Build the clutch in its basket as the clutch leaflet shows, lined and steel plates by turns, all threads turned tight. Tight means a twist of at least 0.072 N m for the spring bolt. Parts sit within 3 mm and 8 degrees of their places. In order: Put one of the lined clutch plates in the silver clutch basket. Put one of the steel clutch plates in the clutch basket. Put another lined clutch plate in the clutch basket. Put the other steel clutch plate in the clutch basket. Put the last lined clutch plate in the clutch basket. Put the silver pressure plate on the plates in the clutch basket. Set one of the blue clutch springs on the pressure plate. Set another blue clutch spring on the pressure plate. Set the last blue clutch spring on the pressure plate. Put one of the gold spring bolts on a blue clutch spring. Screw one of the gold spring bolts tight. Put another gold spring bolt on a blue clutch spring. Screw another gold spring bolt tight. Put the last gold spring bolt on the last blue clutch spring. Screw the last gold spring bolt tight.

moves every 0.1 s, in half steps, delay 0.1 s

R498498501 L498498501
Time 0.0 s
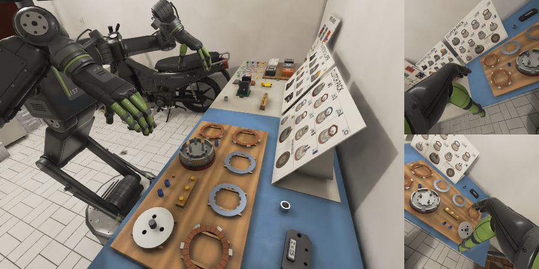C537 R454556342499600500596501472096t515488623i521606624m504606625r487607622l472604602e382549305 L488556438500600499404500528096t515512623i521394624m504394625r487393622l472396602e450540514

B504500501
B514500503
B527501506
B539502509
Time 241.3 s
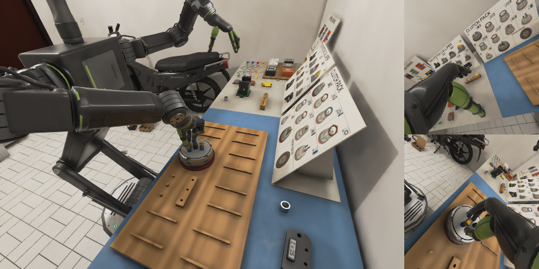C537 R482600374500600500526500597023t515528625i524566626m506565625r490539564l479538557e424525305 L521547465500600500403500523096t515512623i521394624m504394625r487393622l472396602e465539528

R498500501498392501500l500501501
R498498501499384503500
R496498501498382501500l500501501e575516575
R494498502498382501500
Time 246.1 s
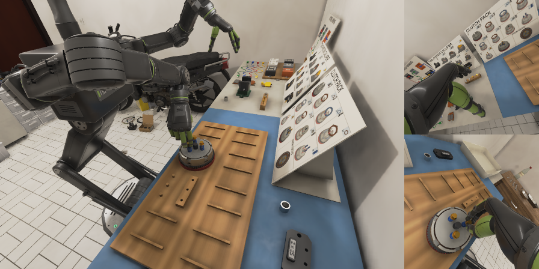C537 R481600374500600500492500400004t514537624i524556626m506556625r490542556l478542551e450521337 L521547465500600500403500524096t515512623i521394624m504394625r487393622l472396602e465539528

R496500498502616499500
R498500497502616499500
R498500497503618501500
R498500497503618501500e493520476
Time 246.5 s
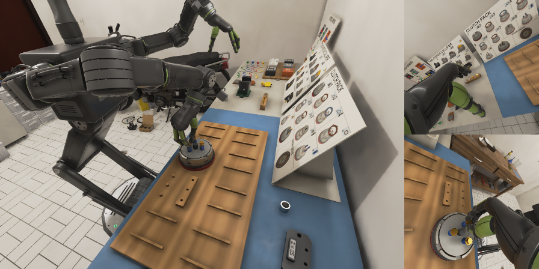C537 R482600374501600499419500442004t514537624i525555626m505556625r490543556l478542551e452526341 L521547465500600500403500523096t515512623i521394624m504394625r487393622l472396602e465539528

R495500496502616499500
R495500496502616499500t506517494
R495500496503618498500
R497500495503618498500
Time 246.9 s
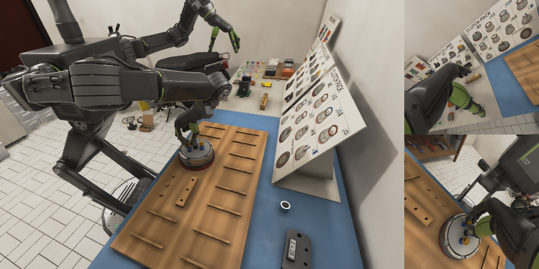C537 R482600374500600499403500525004t514536624i525555625m505556625r490543556l478542551e450530333 L521547465500600500403500523096t515512623i521394624m504394625r487393622l472396602e465539528

R497500495502616499500
R495500496502616499500
R495502496502618496500
R495502496502618496500
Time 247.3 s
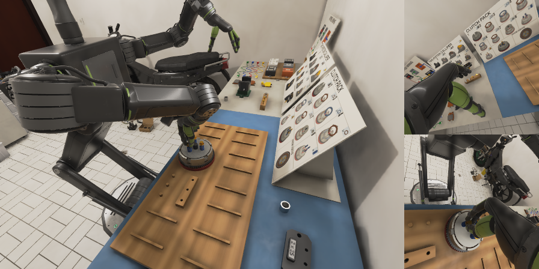C537 R482600374499600499456501590004t514537624i525555625m505556625r490543556l478542551e438529317 L521547465500600500403500524096t515512623i521394624m504394625r487393622l472396602e465539528

R495500496502618496500
R496500498503586498500
R497500499503540498500
hold
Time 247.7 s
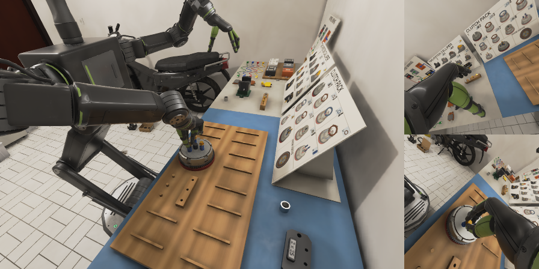C537 R482600373499600500526500597003t515537624i525554625m505557625r490543556l478542551e425522306 L521547465500600500403500523096t515512623i521394624m504394625r487393622l472396602e465539528

Rt504514495i497493497
Rt504515495i497492497
Rt502507498i499496499m500497499
Rt499500500i501500500m500501500
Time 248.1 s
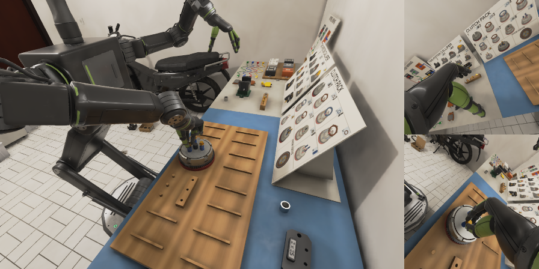C537 R482600373499600500528500596004t516537624i524555626m505557625r490543556l478542551e424522306 L521547465500600500403500524096t515512623i521394624m504394625r487393622l472396602e465539528

Rt500498500i501502500m500503500
R499500498t500496500i500504500m500505500
Rt500492500i500511500m500509500r500498502l500499502
Rt500492500i500512500m501506501r500499504
Rt500496500i499509499m501503500r501497504l501498505
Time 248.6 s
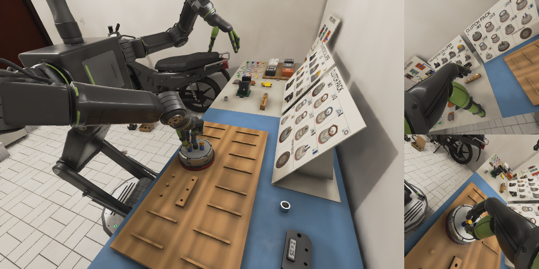C537 R482600373500600500527500596018t515531624i525562625m505564625r490542557l478541552e424522306 L521547465500600500403500524096t515512623i521394624m504394625r487393622l472396602e465539528

Ri499502500r500499506l501499504
Ri499498500r500500504l500500503
R497496499r500500504l500500502
R497496499498470501500l500500502
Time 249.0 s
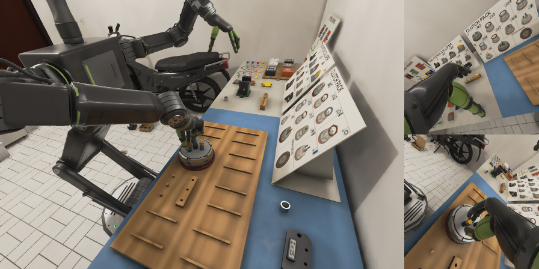C537 R482600373500600500527500596023t515528624i524566625m506565625r490541563l478540557e424522306 L521547465500600500403500524096t515512623i521394624m504394625r487393622l472396602e465539528

R497498499497424499500r500500502
R500500500498392501500
R499500503498382501500r500500501
R498498504500382500500l501499501e576518574
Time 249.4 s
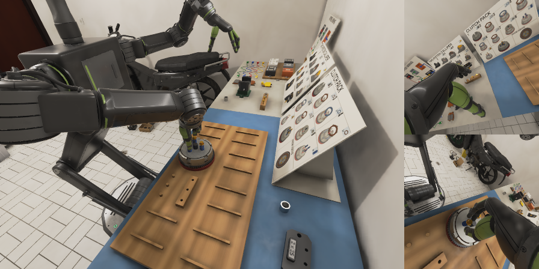C537 R482600373500600499469501595022t516528624i524565625m506565625r490540565l478540559e431528310 L521547465500600500403500523096t515512623i521394624m504394625r487393622l472396602e465539528

R497498502498382501500
R497498502498382501500
R497498502498384501500
R497498499497384499500
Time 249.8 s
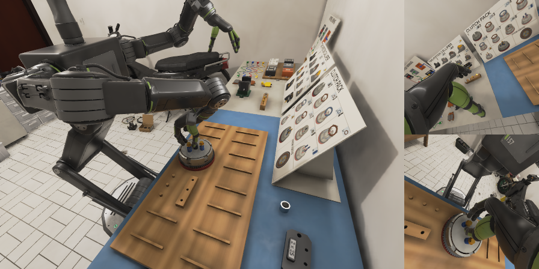C537 R482600374500600501407500537022t516528624i524565625m506565625r490540566l479539559e446532326 L521547465500600500403500523096t515512623i521394624m504394625r487393622l472396602e465539528

R497498499494382499500
R497498499494382499500e521480553
R497498499497382499500
R496498498497382499500
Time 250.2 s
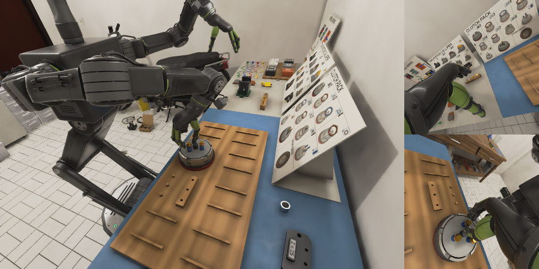C537 R482600374500600500412500453022t516528624i524565625m506565625r490540566l479539559e452530338 L521547465500600500403500523096t515512623i521394624m504394625r487393622l472396602e465539528

R496498498497384499500
R497498499497384499500e491466497
R499498498498382501500
R498496497500382500500
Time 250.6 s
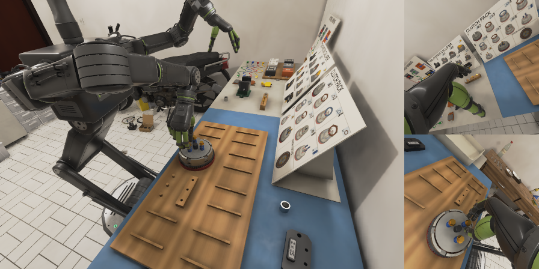C537 R481600374500600500479500402022t515528624i524565625m506565625r490540566l479539559e451524340 L521547465500600500403500524096t515512623i521394624m504394625r487393622l472396602e465539528

R496498498500384500500
R496498498499386498500e462472446
R499498498497384499500
R499496498498384501500
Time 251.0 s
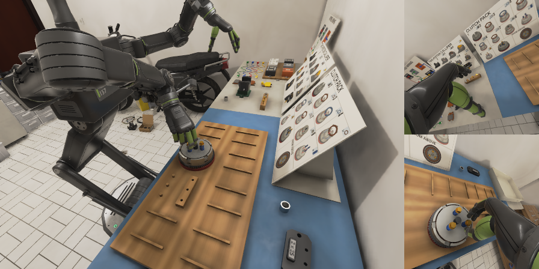C537 R481600373500600500562500421022t515528624i524565625m506565625r490540566l479539559e445518330 L521547465500600499403500524096t515512623i521394624m504394625r487393622l472396602e465539528

R498498497500384500500
R498498497500384500500e420500417
R498498497500388500500
R501496497501414497500
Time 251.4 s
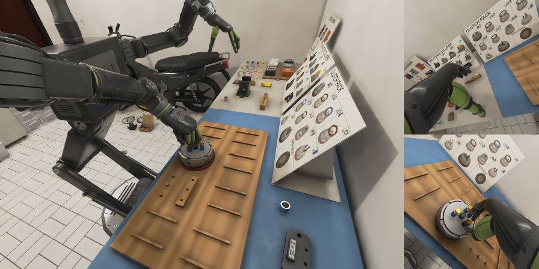C537 R481600373499600499600501496022t515528624i524565625m506565625r490540566l479539559e430516313 L521547465500600500403500524096t515512623i521394624m504394625r487393622l472396602e465539528

R501496497502458496500
hold
hold
hold
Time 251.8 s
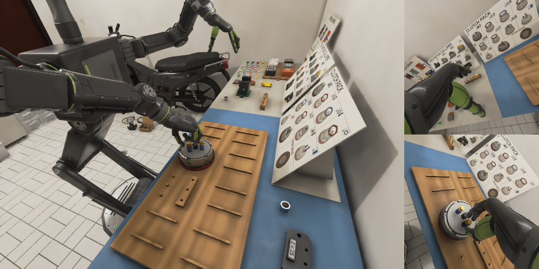C537 R481600373501600500597499525022t515528624i524565625m506565625r490540566l479539559e423516307 L521547465500600500403500523096t515512623i521394624m504394625r487393622l472396602e465539528

hold
R499498498
hold
R499500498
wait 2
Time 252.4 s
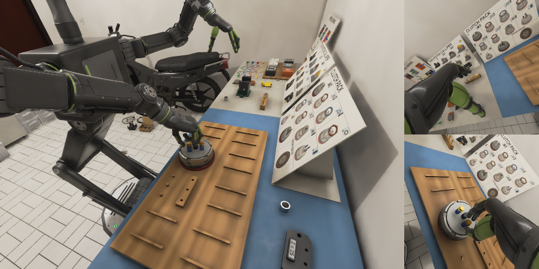C537 R481600373501600500597499525022t515528624i524565625m506565625r490540566l479539559e423517307 L521547465500600500403500524096t515512623i521394624m504394625r487393622l472396602e465539528

hold
Rt500505500i500496500m500496500
hold
Ri500496500m500496500
Rt499504500i500496500m500496500
Rt499504500i500496500m500496500
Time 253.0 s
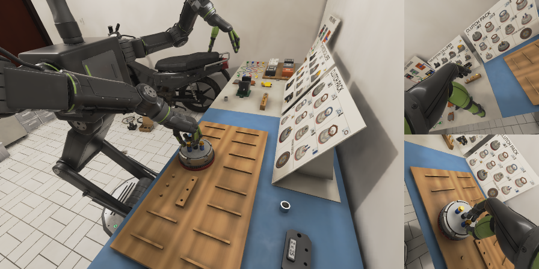C537 R481600373501600500597499524014t516533624i524562625m506561625r490540566l479539559e423517307 L521547465500600500403500524096t515512623i521394624m504394625r487393622l472396602e465539528

Rt500504500i500496500m500496500
Rt500499500i500501500m500496500
Rt500499500i500501500m500495500
Rt500505498i500498499m500499499
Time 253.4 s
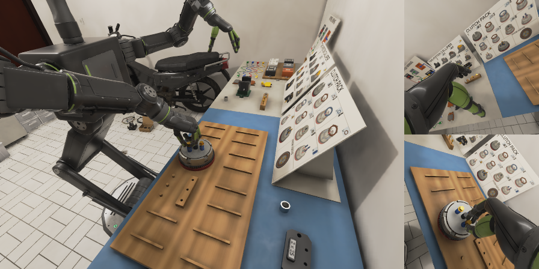C537 R481600373501600500597499524009t515534625i524559625m506557625r490540566l479539559e423517307 L521547465500600500403500523096t515512623i521394624m504394625r487393622l472396602e465539528

Rt501511497i499494499m500498498r500500498l500500498
Rt501510497i499495499r500500497
Rt501510497m500496498r500500497l501500497
R497498499501522502500t501511497i499494498m499495498r500500497e513496513
R497498499501566502500r500500497l501501498
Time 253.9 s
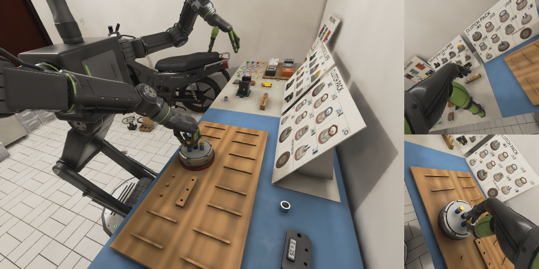C537 R481600373501600500597499524006t515537624i524558625m506557625r490540563l479539557e423517307 L521547465500600500403500524096t515512623i521394624m504394625r487393622l472396602e465539528

R498498501500598500500m500494497r500500497l500500498e566500555
R498498501500610500500t501512496i498493497r500500497l500500498
R498498501500616500500t502513495i498492497m500494497l500500498
R500498500500618500500t502515494i498492497m499493496r500501497l500501498e571506585
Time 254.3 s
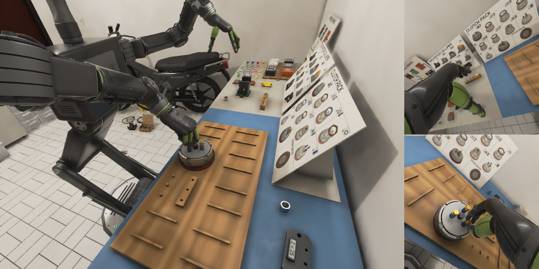C537 R481600373500600500593500463005t515537624i524558625m506556625r490540560l479539554e434517317 L521547465500600500403500523096t515512623i521394624m504394625r487393622l472396602e465539528

R499498498500618500500t502516494l500501498
R499498498500618500500m500493497
R498498497502618499500t503516494r499501499l500501499
R498498497503618501500e528528541
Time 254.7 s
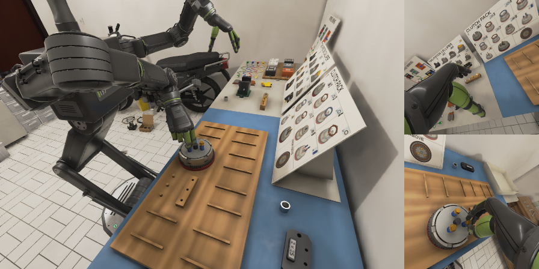C537 R481600374500600500531500405004t514537624i524557625m506556625r490541557l479540552e447520334 L521547466500600500403500523096t515512623i521394624m504394625r487393622l472396602e465539528

R498500497503618501500
R498500497502618499500t503517494r500502499l500501499
R498500497502618499500
R498500494503618501500
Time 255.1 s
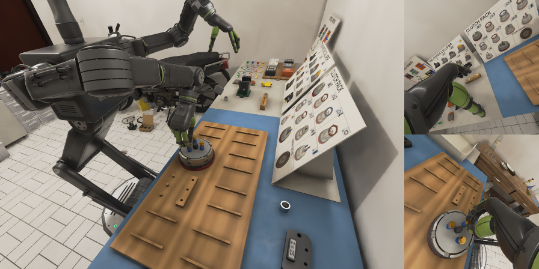C537 R481600374501600499448500415004t514537624i524557625m506555625r490542556l478542551e452527340 L521547465500600500403500523096t515512623i521394624m504394625r487393622l472396602e465539528

R498500494503618501500e497524481
R498500494502618499500
R498500494502620499500
R497500492503620498500
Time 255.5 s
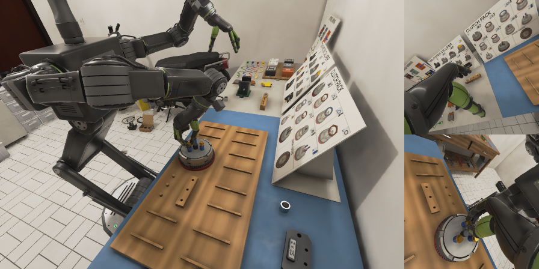C537 R482600374500600499401500485004t513536624i524556625m506555625r490543556l478542551e451532336 L521547465500600500403500524096t515512623i521394624m504394625r487393622l472396602e465539528

R497502492503618498500t505518494m500495498e456498428
R497502492502618499500e446494423
R497502492502620499500e436494420
R497502492502620499500
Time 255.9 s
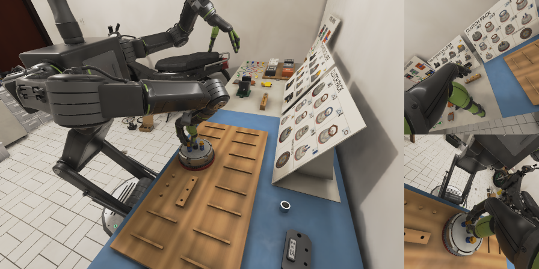C537 R482600374500600500425500566004t513537624i524556625m506556625r490543556l478542551e443532322 L521547465500600499403500524096t515512623i521394624m504394625r487393622l472396602e465539528

R496502493501620497500
R496502493501618497500
R494500494503600498500t506516494i498492497m500493497
R495500496504556499500
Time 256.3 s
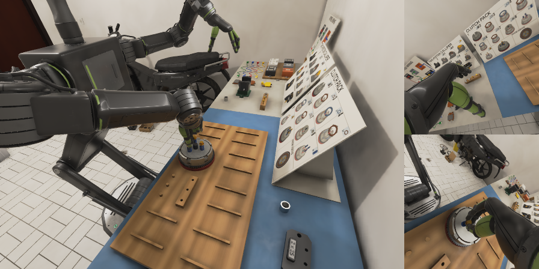C537 R482600373500600499503501600004t514538624i524557625m506557625r490543556l478542551e427527307 L521547465500600500403500524096t515512623i521394624m504394625r487393622l472396602e465539528

Rt503516494
hold
hold
Rt502510497i499495499m500495498
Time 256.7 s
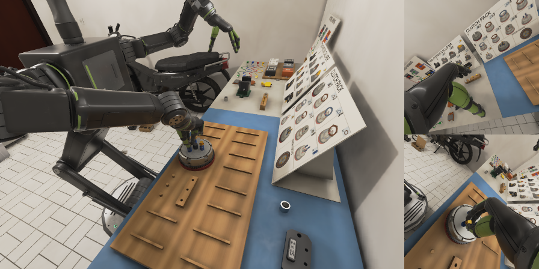C537 R482600373500600500527500596004t513538624i524558625m506557625r490543556l478542551e423524305 L521547465500600500403500524096t515512623i521394624m504394625r487393622l472396602e465539528

Rt501502500i500499500m500499500
Rt500498500i500502500m500502500
Rt500496500i500504500m500504500
Rt501492500i500508500m500509500r500499501l500499501
R497500499499500498500t501492500i500508500m500509500r500499502l501497503
Ri499504500r500498506l500499504
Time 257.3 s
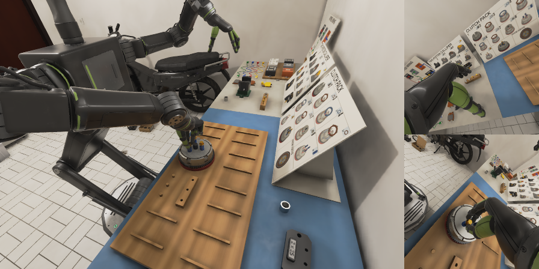C537 R481600373500600500527500596013t513533624i524562625m506561625r490543556l478542551e423524305 L521547465500600500403500524096t515512623i521394624m504394625r487393622l472396602e465539528

Rt501498500i499500500m500501500r500499504l501498504
Rr500499507l501499505
R499496498
R499496498500484500500r500499503l500500503
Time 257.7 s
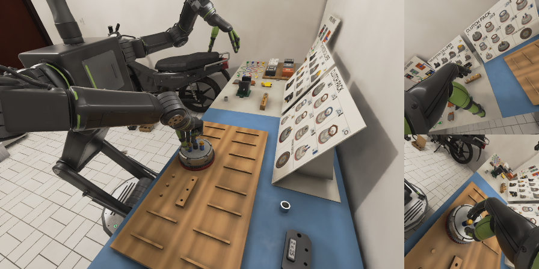C537 R481600373500600500527500596023t515528624i524566625m506566625r490541562l479539556e423524305 L521547465500600500403500523096t515512623i521394624m504394625r487393622l472396602e465539528

R499498498498440501500r500500501
R500500500498404501500l500500501
R499500503500388500500e573532555
R498498504500384500500
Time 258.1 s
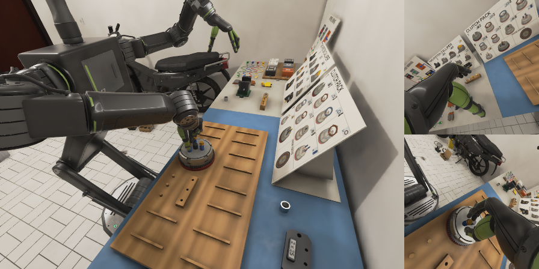C537 R482600373500600499488501599022t515528624i524565625m506566625r490540566l478539559e429530308 L521547465500600500403500523096t515512623i521394624m504394625r487393622l472396602e465539528

R497496502498382501500
R497498502498382501500
R497498502497382499500
R497498499497382499500
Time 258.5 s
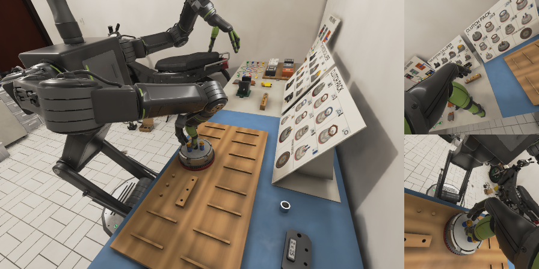C537 R482600373500600501417500555022t515528624i524565625m506566625r490540566l479539559e444533323 L521547465500600500403500524096t515512623i521394624m504394625r487393622l472396602e465539528

R497498499496382501500e534486569
R497498499496382501500e526462567
R497496499497382499500
R497496499497382499500
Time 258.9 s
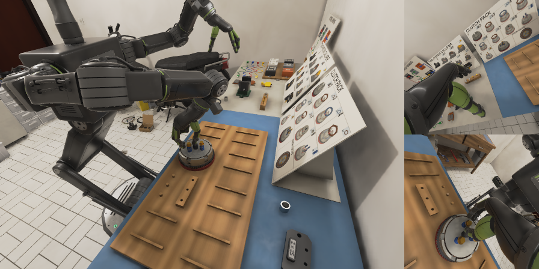C537 R482600374500600501404500472022t515528624i524565625m506566625r490540566l479539559e452530337 L521547465500600500403500523096t515512623i521394624m504394625r487393622l472396602e465539528

R496498498497382499500e498468516
R496498498497384499500
R497498499499384498500
R497498499500384500500
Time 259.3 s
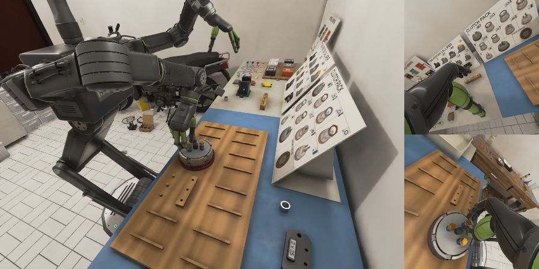C537 R481600373500600500461500408022t515528624i524565625m506566625r490540566l479539559e451523341 L521547465500600500403500523096t515512623i521394624m504394625r487393622l472396602e465539528

R498498497498384501500
R498498497497384499500
R499498498499384498500
R498496497500384500500
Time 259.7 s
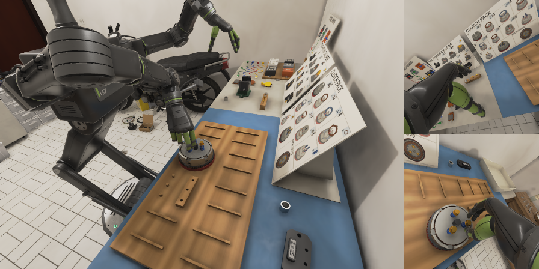C537 R481600373500600500545500411022t515528624i524565625m506566625r490540566l479539559e446517332 L521547465500600499403500524096t515512623i521394624m504394625r487393622l472396602e465539528

R498496497500384500500
R498498497500384500500
R498500497499386498500e423504424
R501498497499398498500
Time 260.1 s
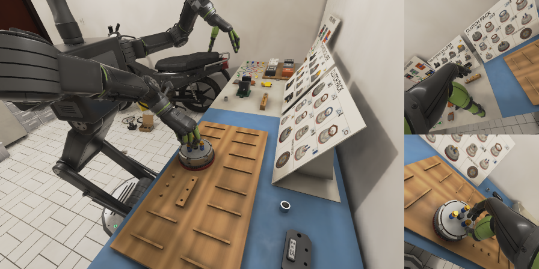C537 R481600373499600500597501477022t515528624i524565625m506566625r490540566l479539559e432516315 L521547465500600499403500524096t515512623i521394624m504394625r487393622l472396602e465539528

R501496497501440497500
R501496497502480499500
hold
hold
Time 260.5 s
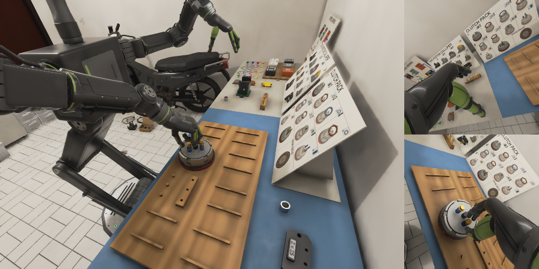C537 R481600373500600499597500526022t515528624i524565625m506566625r490540566l479539559e423516308 L521547465500600500403500524096t515512623i521394624m504394625r487393622l472396602e465539528

Rt500505500i500495500m500496500
hold
Ri500495500m500495500
Rt500504500i500495500m500495500
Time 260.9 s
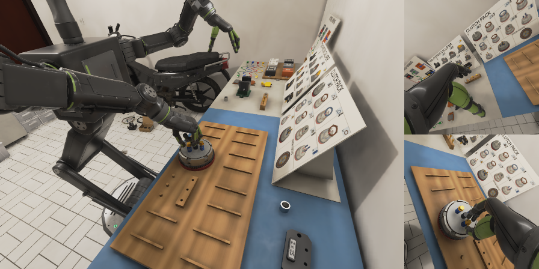C537 R481600373500600500597500525016t515532624i524562626m506563625r490540566l479539559e423516308 L521547465500600500403500523096t515512623i521394624m504394625r487393622l472396602e465539528

Rt500504500i500499500m500495500
Rt500504500m500495500
Rt500504500m500495500
Rt500501500i500498500m500500499
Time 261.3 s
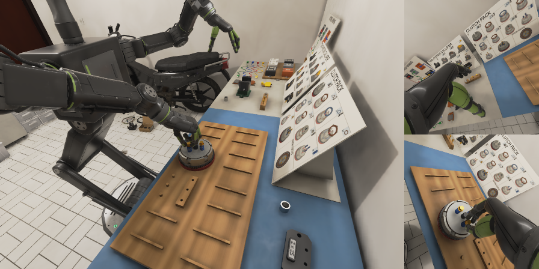C537 R481600373500600500597500525008t515536624i524560626m506557625r490540566l479539559e423516308 L521547465500600500403500524096t515512623i521394624m504394625r487393622l472396602e465539528

Rt501506498i499494499m500497498r500500499l500500499
Rt501512495i499491497m500495496r500500497l501500497
R498498501500510500500t501511496i499492497m500494497
R498498501500550500500m499493497r500500497l501501497
R497498502503592501500r500500497e557504546
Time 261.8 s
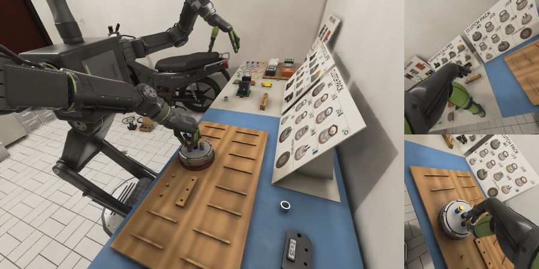C537 R481600373500600500598500522005t515538624i524559626m507557625r490540563l479539557e423516308 L521547465500600500403500524096t515512623i521394624m504394625r487393622l472396602e465539528

R498498501502612499500t503511497i498493498l500501498
R498498501500616500500t504513496i498492498r500500497l500500498
R498498501500618500500t504515494i498491497l500500498e575504587
R500498500500618500500t504516494m500494497r500501497l500501498
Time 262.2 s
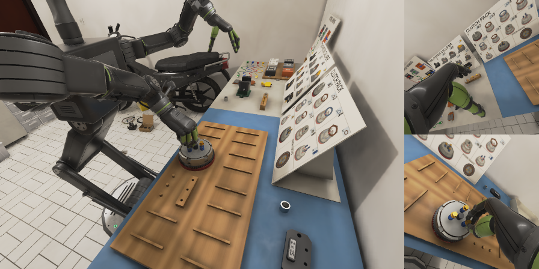C537 R481600373500600501586500450003t514538624i524558625m505554625r490540560l479540554e437517320 L521547465500600500403500523096t515512623i521394624m504394625r487393622l472396602e465539528

R500498500500618500500l500501498
R499498498500620500500t505516494r500501498
R501498497500620500500e532528548
R499498496500618500500
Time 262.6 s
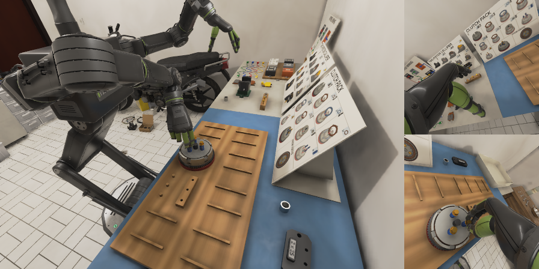C537 R481600374500600500517500401002t513538624i524557625m505554625r490541557l478541552e449521335 L521547465500600500403500523096t515512623i521394624m504394625r487393622l472396602e465539528

R499498496502618499500t507516494r499501499l500501499
R499500496502618499500
R498500494503620501500
R498500494503620501500e496520483
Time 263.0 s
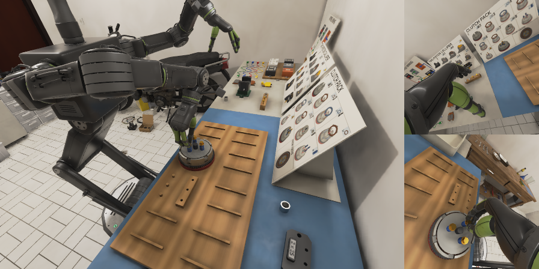C537 R481600374501600500436500423002t513538624i524557625m505554625r490542556l478542551e452528340 L521547466500600500403500523096t515512623i521394624m504394625r487393622l472396602e465539528

R497500492500618500500
R497500492500618500500
R497500492502620499500
R496500491502620499500
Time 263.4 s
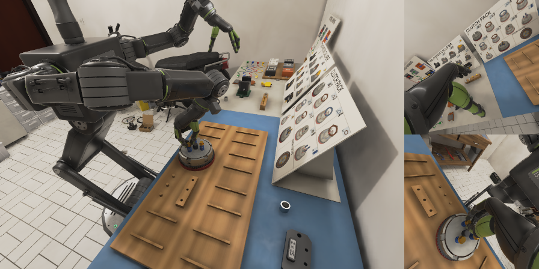C537 R482600374500600499400500500002t513538624i524557625m505553624r490542556l478542551e451532334 L521547466500600499403500523096t515512623i521394624m504394625r487393622l472396602e465539528

R496500491502618499500
R494500492502618499500
R494500492502620499500t508517494i497491497m500496498r500501500e430486421
R494500492504620499500e422476427
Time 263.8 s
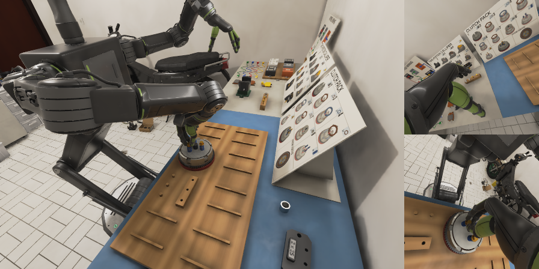C537 R482600374501600499436501576002t513538624i524557625m505554625r490542556l478542551e440533318 L521547465500600500403500524096t515512623i521394624m504394625r487393622l472396602e465539528

R493500493503618498500
R494500494502610499500
R493500497503570501500t508515495i498489496m501494497
R494500499503526501500
